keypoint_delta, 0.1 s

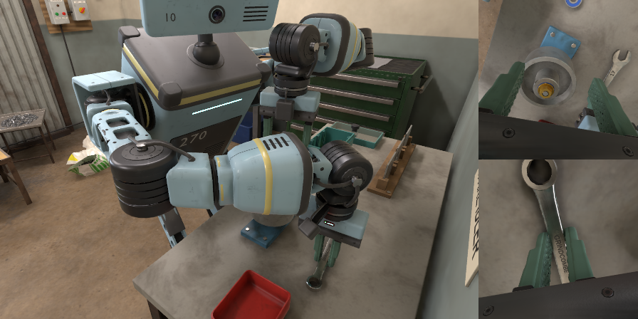R 165 450 388, 1 100 0, -85 1 52, 17. L 99 286 548, 0 100 0, 92 0 -39, 70. Base. Camera 1323, -1 50 86, 100 1 0

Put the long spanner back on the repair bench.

R500500500516500490484500510 L500500500 B500500500
